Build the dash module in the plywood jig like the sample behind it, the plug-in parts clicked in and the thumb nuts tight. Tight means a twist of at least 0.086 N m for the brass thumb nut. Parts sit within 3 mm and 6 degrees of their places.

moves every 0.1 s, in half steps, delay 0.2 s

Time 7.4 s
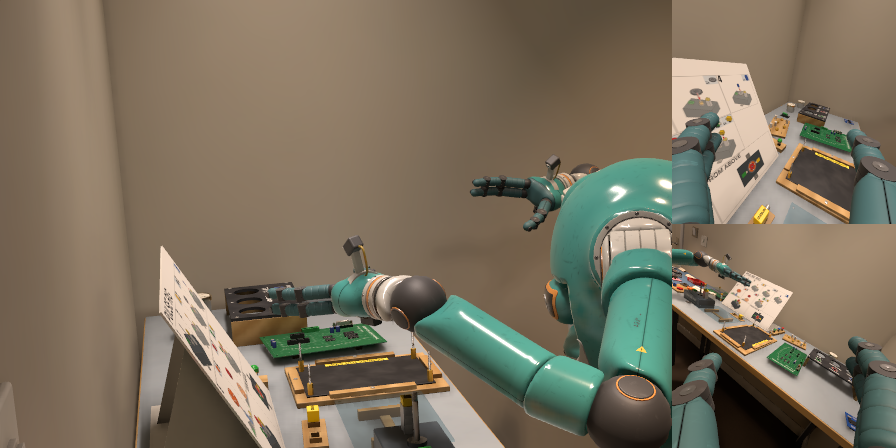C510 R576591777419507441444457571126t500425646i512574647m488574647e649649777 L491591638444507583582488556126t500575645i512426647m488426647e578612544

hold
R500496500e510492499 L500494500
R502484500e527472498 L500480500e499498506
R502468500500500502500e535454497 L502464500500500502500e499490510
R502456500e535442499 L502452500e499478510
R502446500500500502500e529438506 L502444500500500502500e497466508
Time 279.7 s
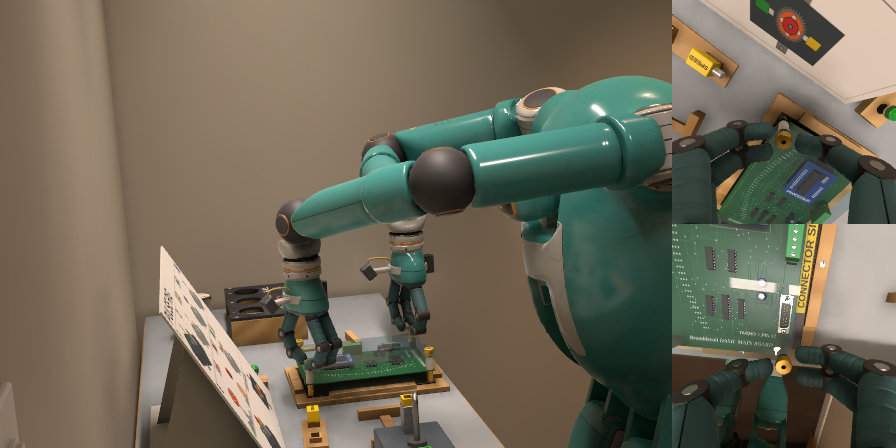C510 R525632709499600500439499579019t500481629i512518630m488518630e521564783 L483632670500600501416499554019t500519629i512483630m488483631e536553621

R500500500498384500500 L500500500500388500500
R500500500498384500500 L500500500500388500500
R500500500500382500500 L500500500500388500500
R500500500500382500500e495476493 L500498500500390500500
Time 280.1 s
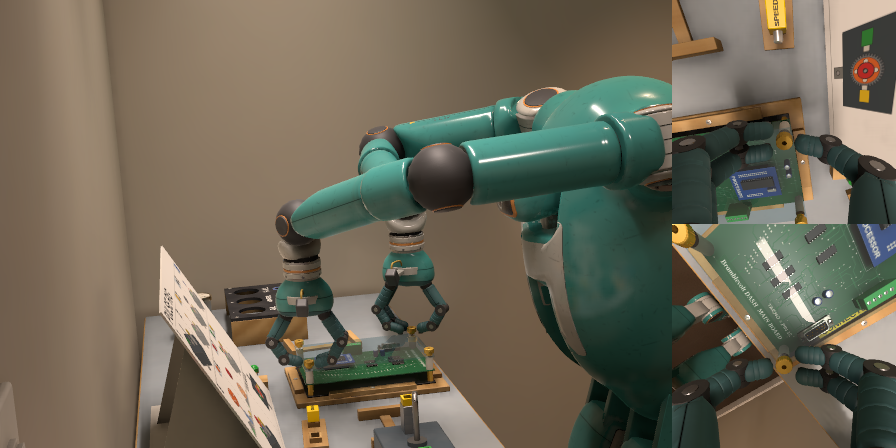C510 R525631709499600499401499516019t500481629i512518630m488518630e520561782 L483632670500600501401500484019t500519629i512483630m488483631e536552621

R500500500500382500500 L500500500500388500500
R500500500500382500500 L500500500500388500500
R500500500500382500500 L500500500500388500500
R500500500500384500500 L500500500500388500500
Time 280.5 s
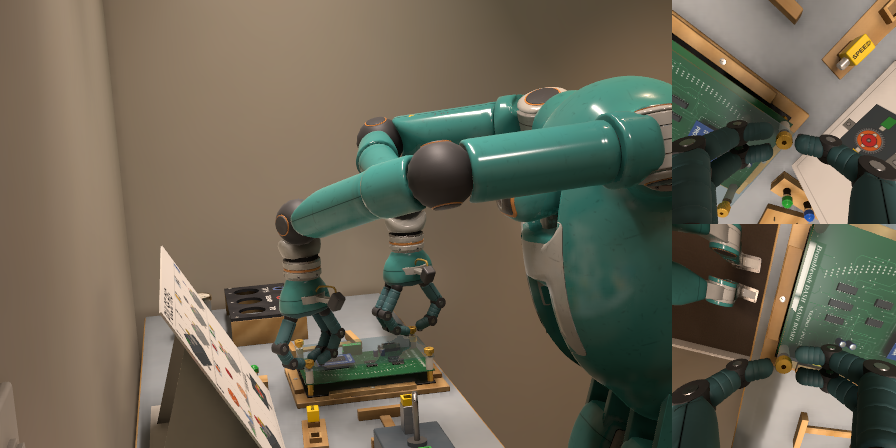C510 R525631709499600500424499435019t500481629i512518630m488518630e519556781 L483632671500600501444501417019t500519629i512483630m488483631e535552621

R500500500500392500500 L500500500502388500500e499488504
R500500500500430500500 L500500500502390500500
L500498500500396500500
R500500500500496500500 L500502500500434498500
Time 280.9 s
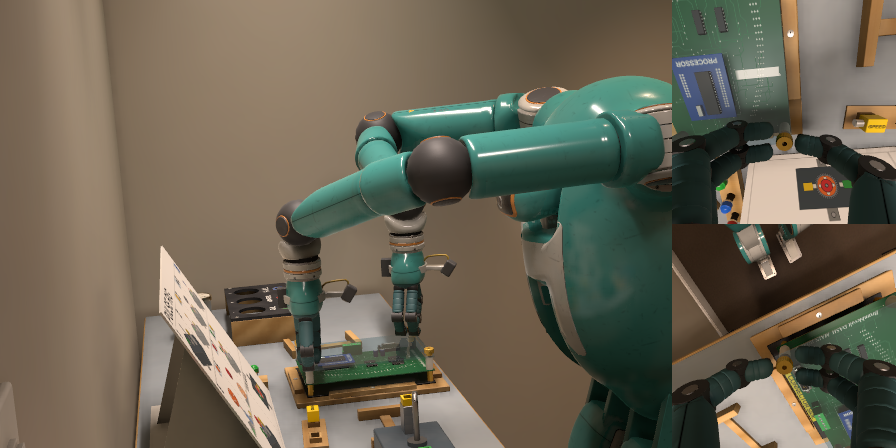C510 R525631709499600500487500401019t500481629i512518630m488518630e519554780 L483632670499600501532502405019t500519629i512483630m488483631e535549622

L500500500500476500500
L500500500500496500500
hold
L500500500
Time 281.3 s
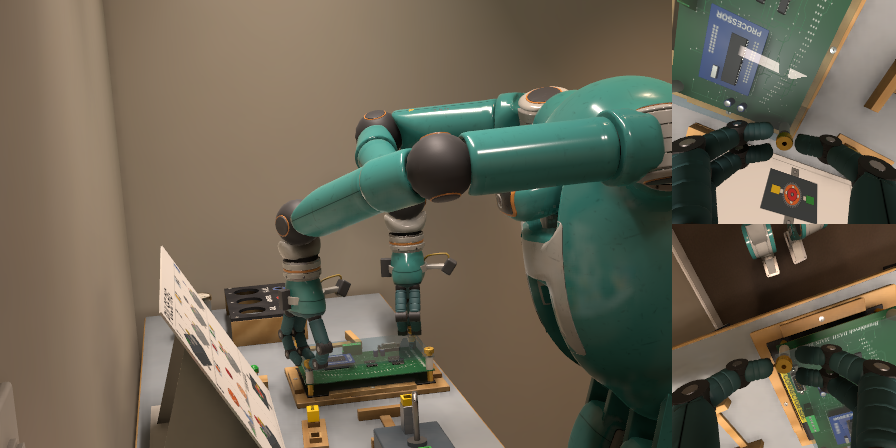C510 R525631709499600500488500401019t500481629i512518630m488518630e519554780 L483632671500600501550501414019t500519629i512483630m488483631e535549622

Rt500504500i500496500m500496500 Lt500496500i500504500m500504500
R500502500500502500500t500505500m500495500 L500502498500502500500t500495500m500505500
R500504500500504500500i500495500 L500504500500504500500i500505500m500505500
R500504500500506500500t500499500i500495500m500495500 L498502500500506500500t500501500i500505500m500505500
R500502500500506500500i500495500m500495500 L498500502500506500500i500505500m500505500
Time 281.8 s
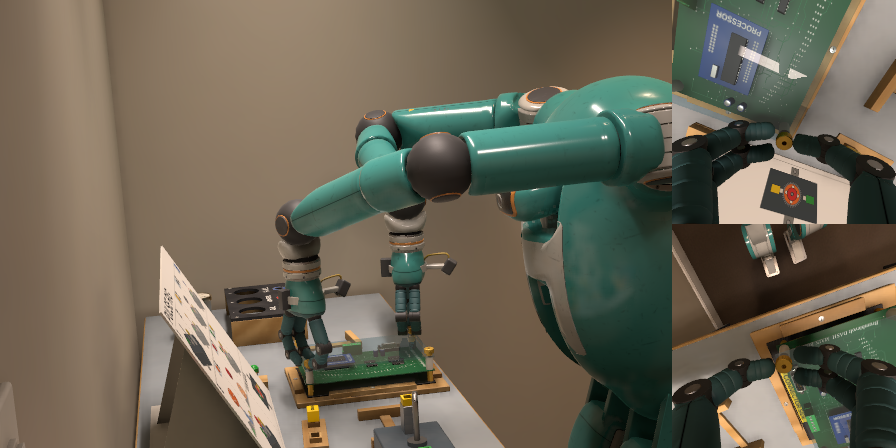C510 R525632709499600500486500401012t500485629i512514630m488514630e519554781 L483632670500600501549501413012t500515629i512486630m488487631e535549622

R500500500500504500500i500495500m500495500 L500500500500506500500i500505500m500505500
R500500500500508500500i500495500m500495500 L500502500500508500500t500501500i500505500m500505500
R500500500500526500500i500501500m500495500 L500500500500524500500i500505500m500501500
R500502502500548500500t500502500i500499500m500499500 L500502498500548500500t500497499i500501499m500501499
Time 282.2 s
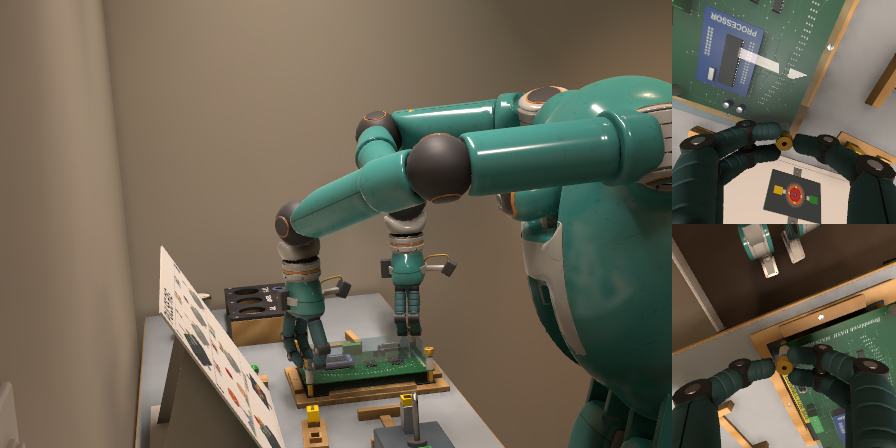C510 R525632709499600500481500402009t500483629i512510631m488509631e519554781 L483632671500600501544501410009t500517630i512491631m488491631e535550622

R500502502500576500500t500504498i500498498m500499498 L500502498500578500500t500494497i500502498m500503498
R502502500500600500500t500505498i500497498m500498498e499510504 L500502498498602500500t500492496i500504497m500505497
R502500500500612500500i500497498 L500500500500614500500i500505497
R500500500500616500500t500504498i500497499m500496498 L500500500500618500500t500493497i500506497m500506497
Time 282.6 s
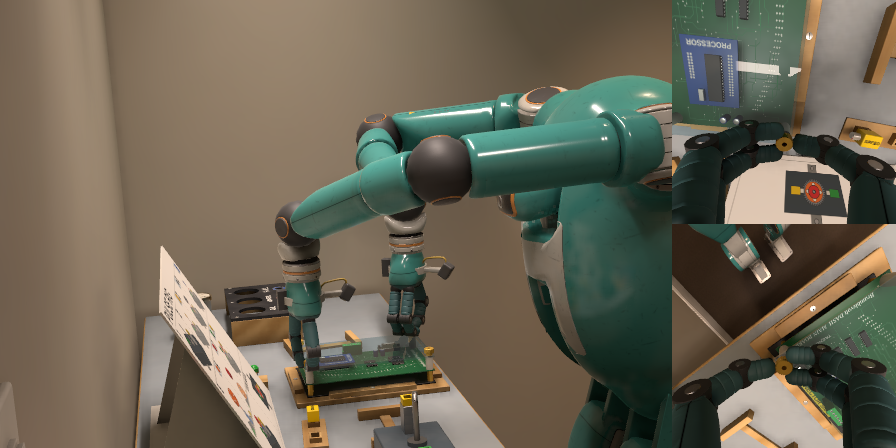C510 R525632709499600500443499418007t500485629i512509630m488509631e519556781 L483632670500600501503501400006t500515629i512491630m488492630e535551622

R500500500500616500500t500504498 L500498500500618500500m500505498
R500500500500614500500t500505497i500496498m500495497 L500500500500618500500
R500500500500614500500 L500500500500618500500
R500500500500616500500t500506498i500494498m500494498 L500500500500618500500
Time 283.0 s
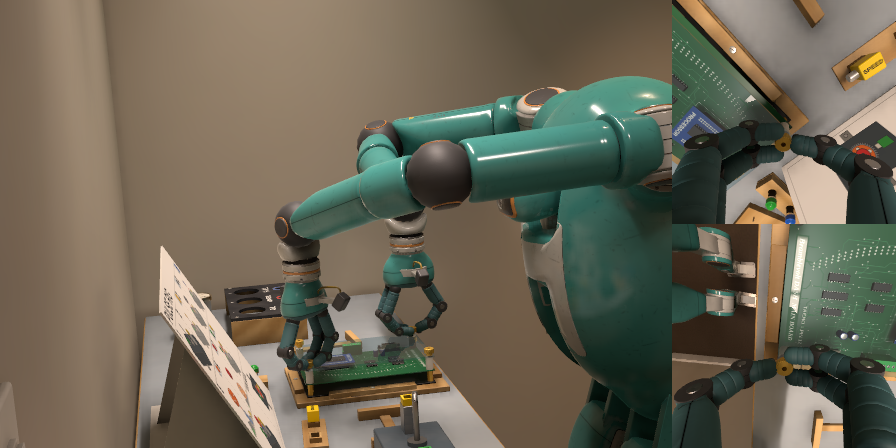C510 R526632709499600500401499489006t500486628i512508630m488508630e520560782 L483632670500600501426501433005t500514629i512492630m488493630e535552622

R500498500500616500500i500495498 L500500500500618500500
R500498500500614500500 L500500500500618500500
R500500500500614500500t500507497i500495498e504514503 L500500500500618500500
R500500500500616500500 L500500500500618500500
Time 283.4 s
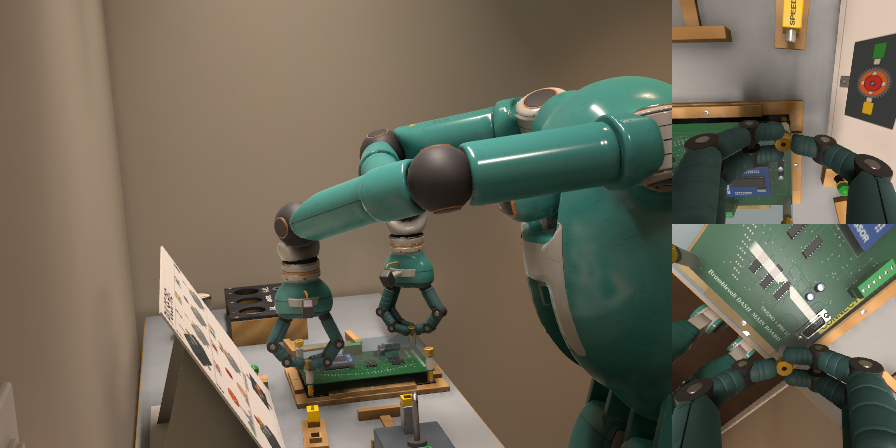C510 R525632709499600500426499567005t500486629i512508630m488507630e521565783 L483633670500600501401500513004t500514629i512492630m488493630e535553621

R500500500500616500500 L500500500502616500500
R500500500500614500500 L500500500502616500500
R500500502500614500500 L500500498500618500500
R500500502500614500500 L500500500500618500500
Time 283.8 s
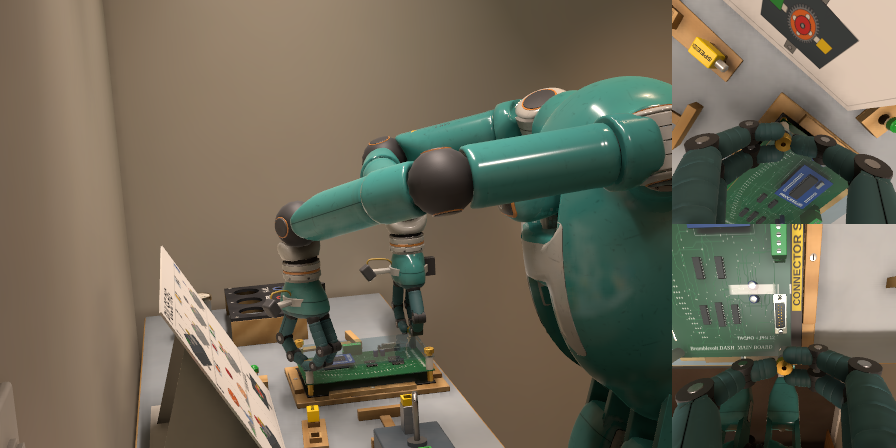C510 R525632709498600500511500599004t500486629i512507630m488507631e522569783 L483633671500600501454499589005t500514629i512492630m488493630e536554621

R500500502502616498500 L500500500500618500500
R500500500502616498500 L500500500500618500500
R500500500500614500500 L498500500500618500500
R502500500500614502500 L498500500502618500500
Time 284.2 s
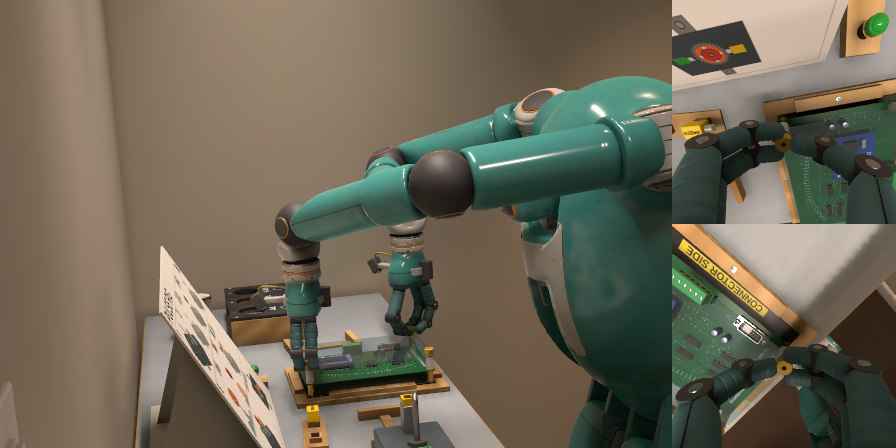C510 R525632709499600500576500565004t500486629i512507630m488507631e523574783 L483633670500600501528499596004t500514629i512492630m488493630e536555621

R502500500500616500500e508520501 L500498500502618500500
R502500500500616500500 L500500500500618500500
R500500500500614500500 L500500500500618500500
R502500500500614500500 L500500500500616500500
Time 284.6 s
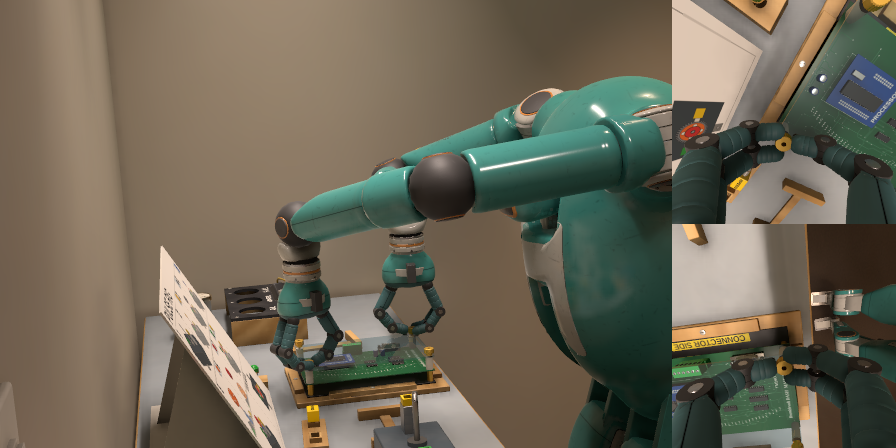C510 R525632709499600500599501487004t500486629i512507630m488507631e525579783 L483632670500600501592499540005t500514629i512492630m488493630e536556620

R500500500500614500500 L500500500500616500500
R500500500500606498500 L500500500500610500500
R500500500500568498500 L500500500500570500500
R500500500502526500500 L500500500500526500500
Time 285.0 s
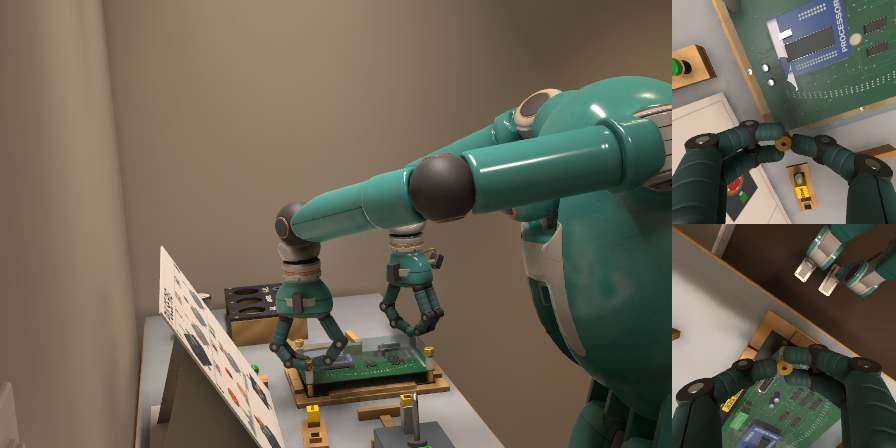C510 R525632709499600500557500418004t500486629i512507630m488507631e528586783 L483633670500600501591501457004t500514629i512492630m488493630e536556620

hold
hold
R500498500498498500500t500505497i500496498m500496498 L500498500500498500500t500495498i500504499m500504498
R500496500498494500500t500502499i500499499m500499499 L500496500500494500500t500498499i500501499m500502499
